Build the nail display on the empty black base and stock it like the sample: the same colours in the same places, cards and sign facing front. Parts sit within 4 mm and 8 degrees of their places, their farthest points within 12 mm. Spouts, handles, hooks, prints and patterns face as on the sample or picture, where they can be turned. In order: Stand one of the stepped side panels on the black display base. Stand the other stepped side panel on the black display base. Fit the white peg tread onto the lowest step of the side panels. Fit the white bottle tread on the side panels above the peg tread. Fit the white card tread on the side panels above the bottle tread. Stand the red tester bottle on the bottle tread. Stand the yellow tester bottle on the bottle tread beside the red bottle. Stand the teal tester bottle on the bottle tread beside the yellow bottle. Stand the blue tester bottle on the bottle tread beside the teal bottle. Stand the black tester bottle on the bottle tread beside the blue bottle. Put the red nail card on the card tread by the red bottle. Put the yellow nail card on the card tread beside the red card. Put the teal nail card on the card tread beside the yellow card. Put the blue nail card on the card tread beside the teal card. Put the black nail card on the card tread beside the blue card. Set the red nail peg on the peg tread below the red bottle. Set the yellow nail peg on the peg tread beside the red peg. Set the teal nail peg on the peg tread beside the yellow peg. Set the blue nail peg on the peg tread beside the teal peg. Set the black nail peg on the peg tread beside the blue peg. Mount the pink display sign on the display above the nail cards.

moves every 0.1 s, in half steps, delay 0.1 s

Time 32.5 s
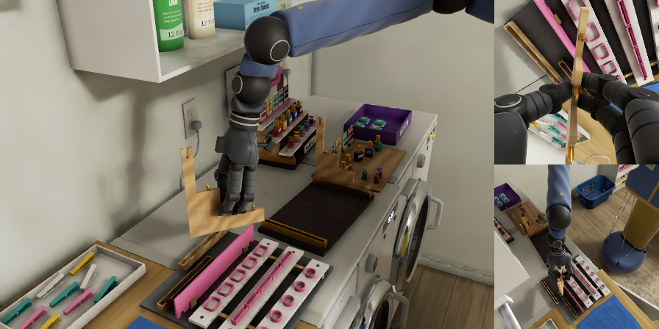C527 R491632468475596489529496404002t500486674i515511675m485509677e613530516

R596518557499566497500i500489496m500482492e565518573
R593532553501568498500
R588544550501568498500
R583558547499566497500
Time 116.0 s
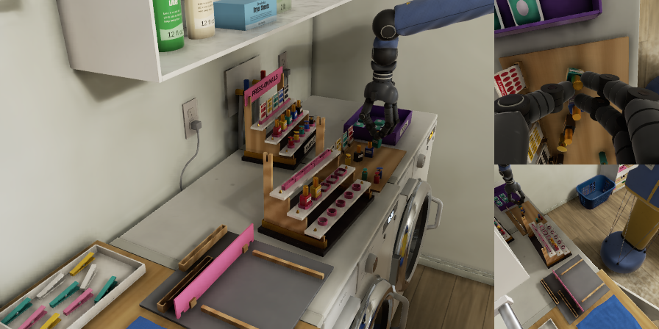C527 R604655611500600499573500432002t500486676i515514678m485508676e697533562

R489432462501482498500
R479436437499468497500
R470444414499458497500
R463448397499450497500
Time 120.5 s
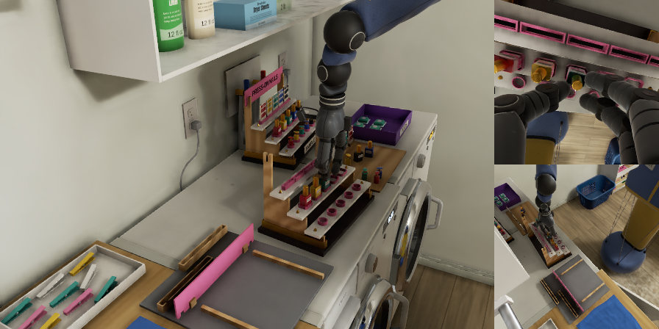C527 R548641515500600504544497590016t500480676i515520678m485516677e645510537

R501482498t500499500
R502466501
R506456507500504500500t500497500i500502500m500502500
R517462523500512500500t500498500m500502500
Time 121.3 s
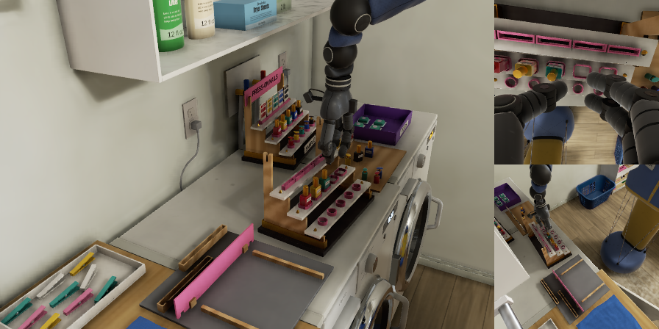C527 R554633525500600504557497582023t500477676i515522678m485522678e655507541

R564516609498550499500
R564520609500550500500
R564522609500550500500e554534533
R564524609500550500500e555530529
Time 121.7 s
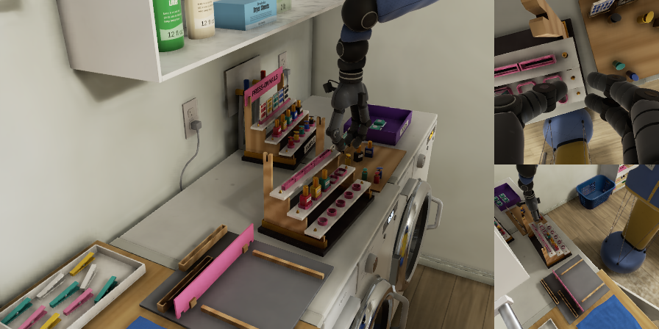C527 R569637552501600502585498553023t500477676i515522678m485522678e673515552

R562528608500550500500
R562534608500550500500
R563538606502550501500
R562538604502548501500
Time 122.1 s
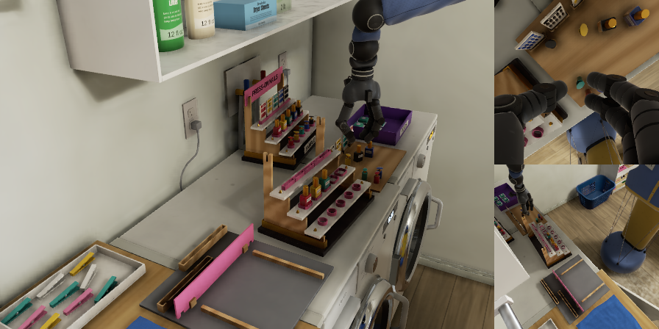C527 R580643573502600500597499523023t500477676i515522678m485522678e681520556

R558538598502546501500e531540515
R547532581502540501500e517534511
R537526561502530501500e510530508
R523514536502518501500
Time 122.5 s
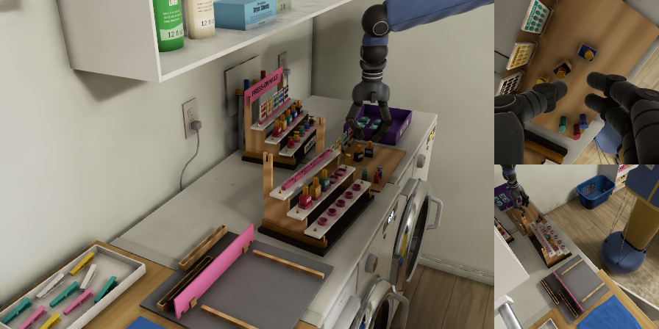C527 R594653595501600499599499487023t500477676i515522678m485522678e690529560

R511506517502510501500
hold
hold
R501496496
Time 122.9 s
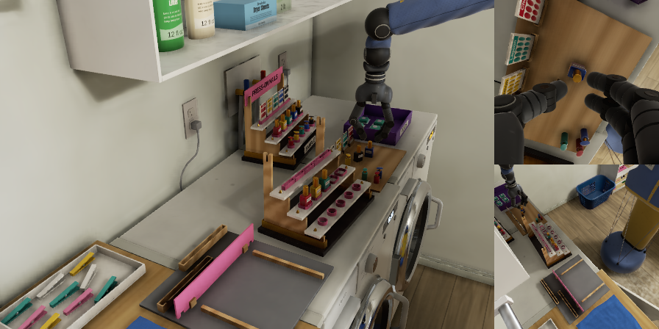C527 R596655599501600499598499480023t500477676i515522678m485522678e691530560

hold
hold
hold
R501504498
R501510498500502500500
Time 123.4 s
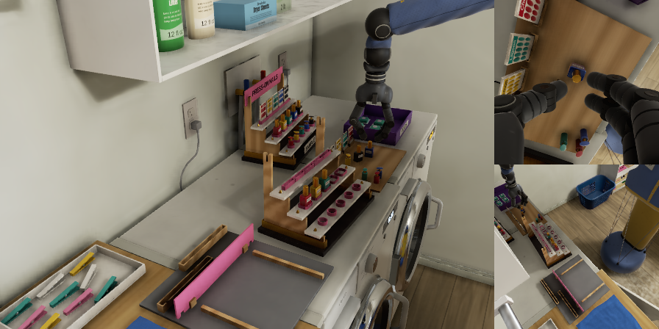C527 R596655600501600500598499480023t500477676i515522678m485522678e691530560

R501516498
R501516496
R501514496
R501510496t500504500i500496500m500496500
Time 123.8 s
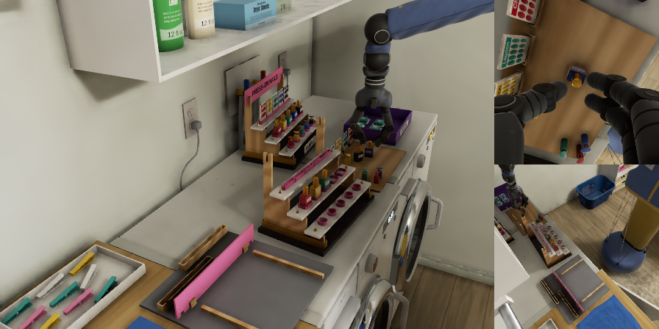C527 R596659600501600499598499479023t500477676i515522678m485522678e690532561

R500506496t500505500i500495500
Rm500496500
R501498496t500505500i500495500m500495500
R503498499t500505500i500495500
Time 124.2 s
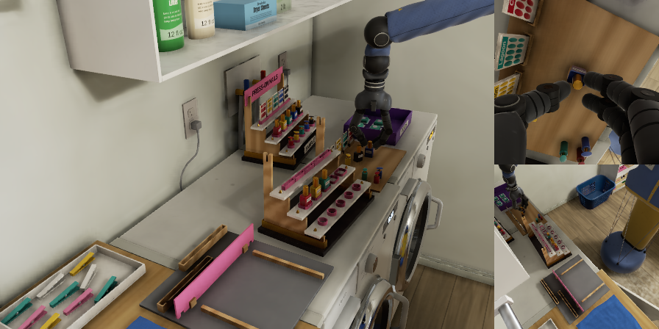C527 R596661599501600499598499480014t500481676i515517678m485518678e690534561

R501500498i500495500m500495500
Rt500505500i500495500m500495500
R501498496t500499500i500500499m500495500
Rm500495500
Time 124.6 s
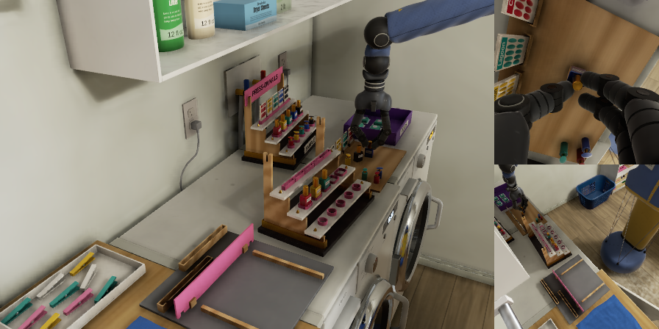C527 R596661600501600499598499480005t500486677i515514679m485512678e690534561

Rm500495500
Rt500504499i500497500m500500499
Rt500507498i500495499m500499498
R501490496t500508498i500494499m500499499
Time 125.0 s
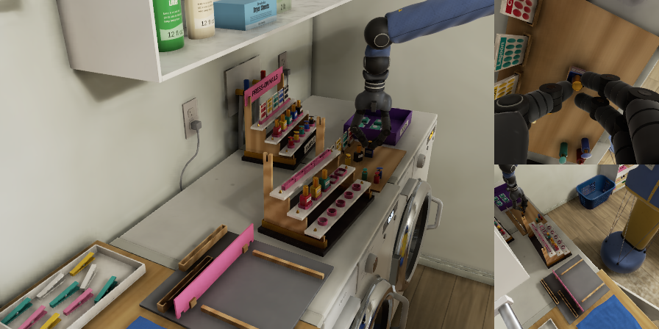C527 R596661600501600499598499480003t500486676i515514678m485509677e690534561

R501480496t500506498i500494498
R499464491500498500500i500493498m500499500
R498448482500492500500
R496438464500484500500i500492497
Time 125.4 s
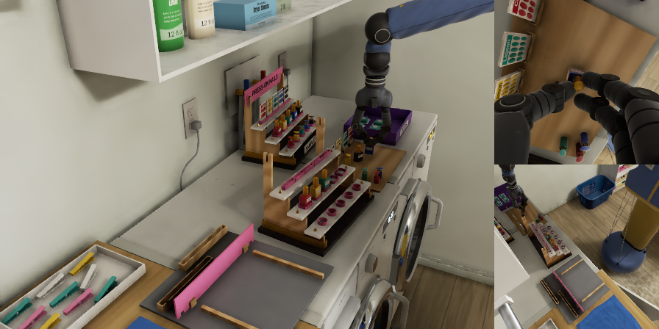C527 R596655598501600499598499482002t500487676i515515679m485507677e692531561

R494436447501474498500e503460492
R490432424501464498500
R483428406501456498500
R476430397499452497500
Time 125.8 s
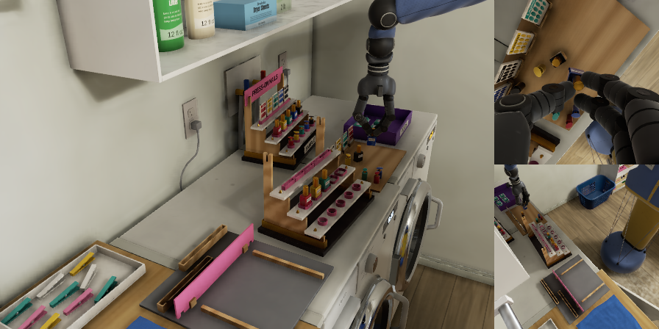C527 R594643586501600500600499502001t500487676i515514678m485507677e694523560

R469434393499450497500
R462442390501450498500e463458480
R455452390501450498500e453458476
R447464389501452498500
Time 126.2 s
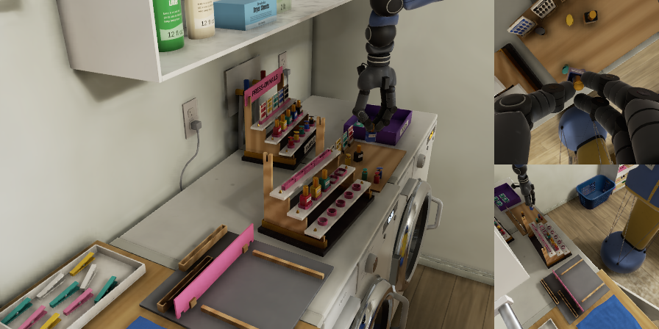C527 R586630561501600502591498542001t500487676i515514678m485507677e689511555

R438476390501452498500
R431494393499450497500
R424508400499450497500e408490466
R421524409500452500500e404500465
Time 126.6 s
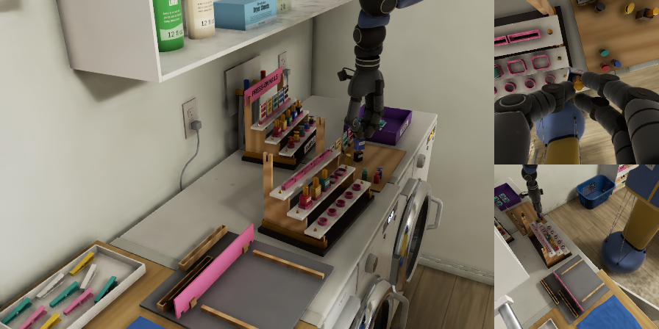C527 R571628540502600504570496571001t500487676i515514678m485507677e672507549

R423532420502456501500e411506465
R435534438502464501500t500503499
R450528456499472502500
R471516474499482502500
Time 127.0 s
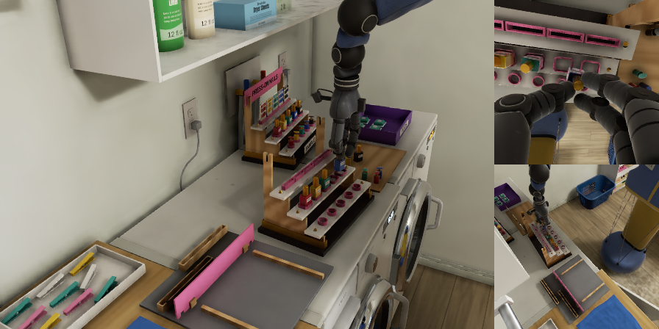C527 R557636526501600505548495588002t500487676i515514678m485507677e656508542

R488508487499490502500
hold
hold
hold
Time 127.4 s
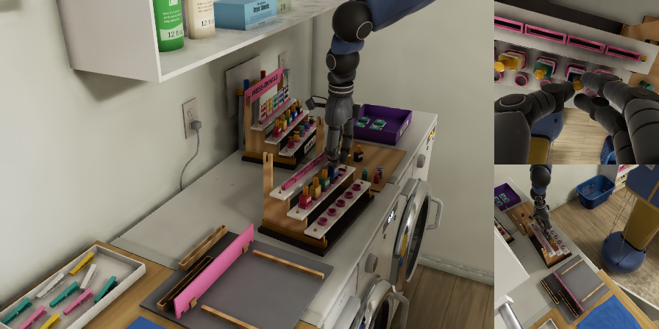C527 R555637525500600505544496590002t500487676i515514678m485507677e654509541

R499498497502498501500
R501500496502494501500
R501502496501490503500
R503502497501488503500
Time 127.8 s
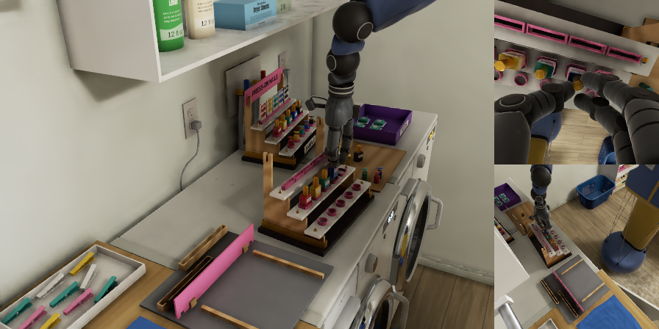C527 R555638525499600505540495591002t500487676i515514678m485507677e654509541

R503504499502490501500
R501506498
R500506496
R501506496
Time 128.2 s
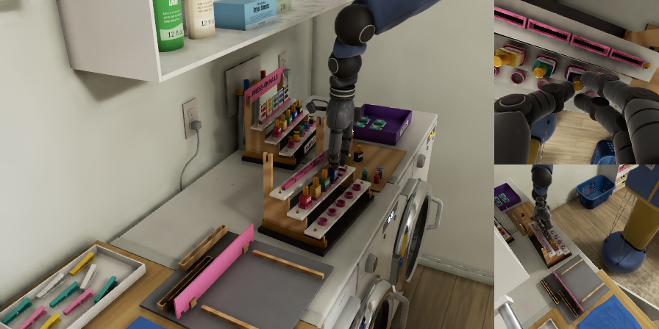C527 R555640525499600506536495593002t500487676i515514678m485507677e654509542

hold
R501502498
Rt500502500i500496499
R501500496t500499500i500499500
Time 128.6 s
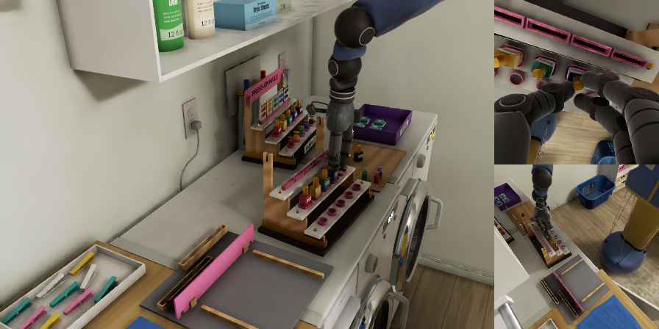C527 R555641525499600506536495593002t500486677i515514678m485507677e654510542

Rt500499500i500502500m500502500
Rt500497500i500503500m500503500
R501498498t500496499i500504499m500505500
Rt500493500i500506500m500509501
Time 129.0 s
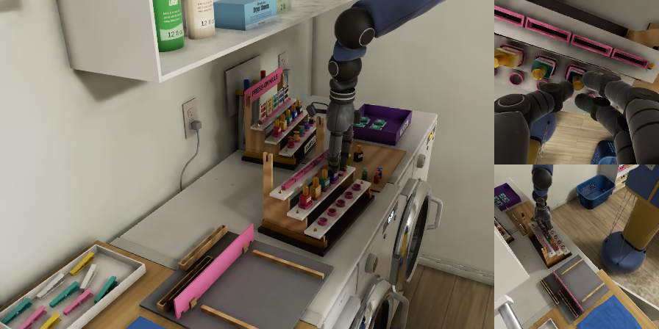C527 R555641525499600506536495593008t500484677i515517678m485510677e654510542

Rt500495500i500503500m500509501
Rm500508501
R501496496
R501490496
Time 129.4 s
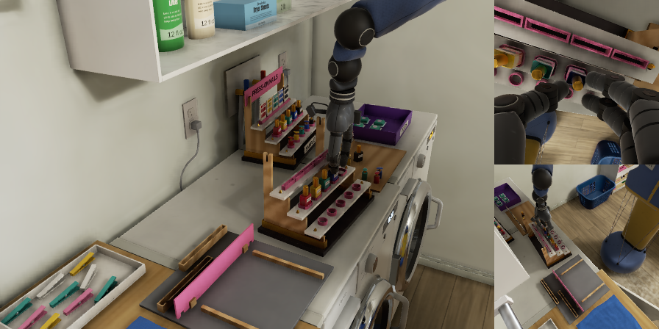C527 R555641525499600506536495593018t500479677i515520678m485518678e654510542

R501482498
R501468498
R503458503t500498500i500502500m500502500
R512462519500504500500
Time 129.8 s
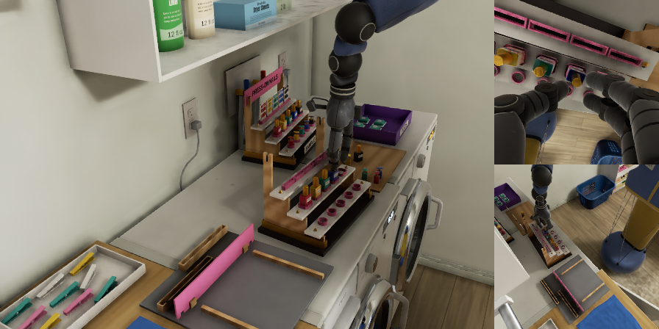C527 R555636526499600506536495593020t500478677i515520678m485520678e655507542

R522476540500506500500t500498500
R533494567498510499500e539504521
R542506588498512499500
R550514602498514499500
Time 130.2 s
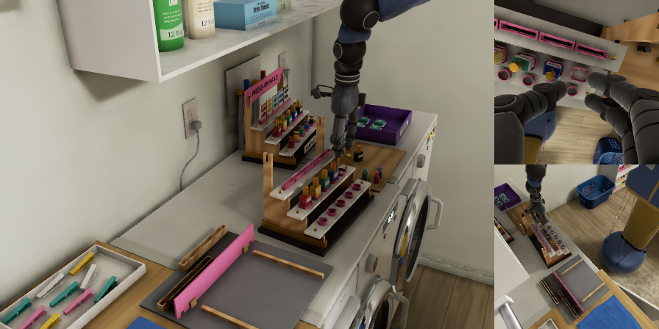C527 R562634539499600505542496591023t500477677i515522678m485522678e664507546

R552520607498516499500e556546540
R552526607498516499500e555560542
R552532607498516499500
R551538604498516499500
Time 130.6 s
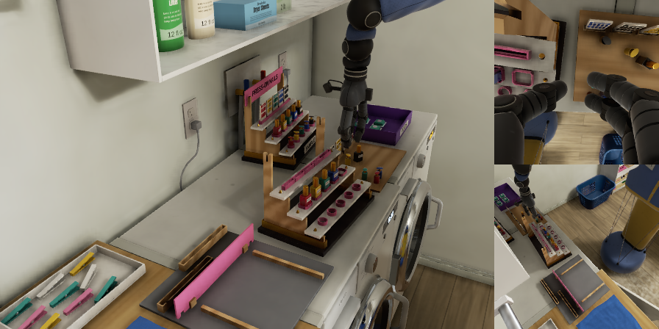C527 R573640562500600503552498585023t500477677i515522678m485522678e676516553

R550540602500516500500
R549544599500516500500
R545544591499516502500
R536538575499512502500e515554516
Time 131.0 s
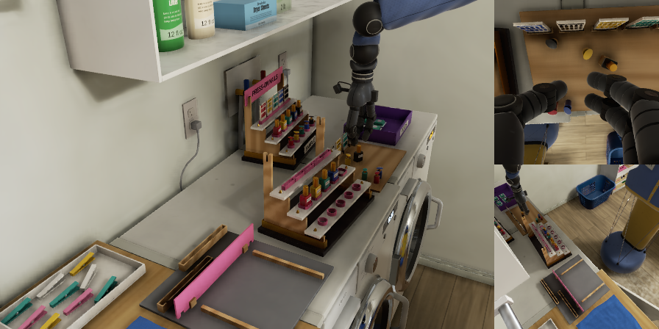C527 R583650584500600501562500578023t500477677i515522678m485522678e683525557

R529528555500508500500e509548512
R516518532500506500500
R508506514
hold
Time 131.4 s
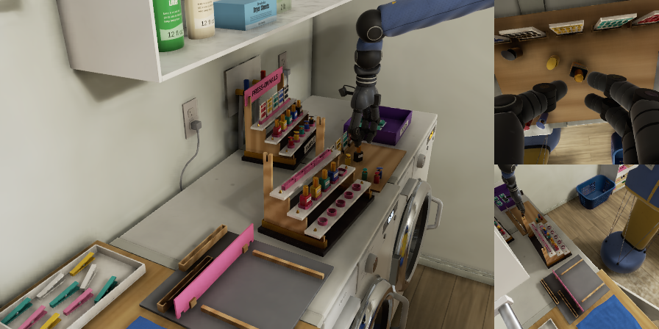C527 R587655593500600499566501575023t500477677i515522678m485522678e685531559

hold
hold
hold
R501504498502498501500
